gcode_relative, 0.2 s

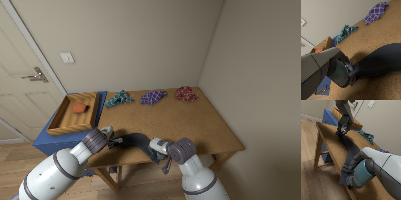R 449 -73 825, 2 1 -100, 81 58 2, 26, tips 21 36 153, 30 81 155, 5 83 155. L 553 200 830, 0 1 -100, -99 -16 0, 21, tips 21 -38 153, 30 -79 155, 6 -79 154. Base. Head -6 41. Camera 166 -8 1506, 75 -8 -66, -10 -99 0

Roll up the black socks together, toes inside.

T1 G91 G1 X-1.8 Y-1.4 Z0.1 A0.0 B0.0 C0.0 S30.7
T1 M100 (thumb) 0.0 -1.0 0.0
T1 M100 (middle) 0.2 1.1 0.0
T2 G91 G1 X0.0 Y0.0 Z0.0 A0.0 B0.0 C0.0 S23.8
T2 M100 (thumb) -0.1 1.4 0.0
T2 M100 (index) 0.0 -1.4 0.1
T2 M100 (middle) 0.0 -1.4 0.0
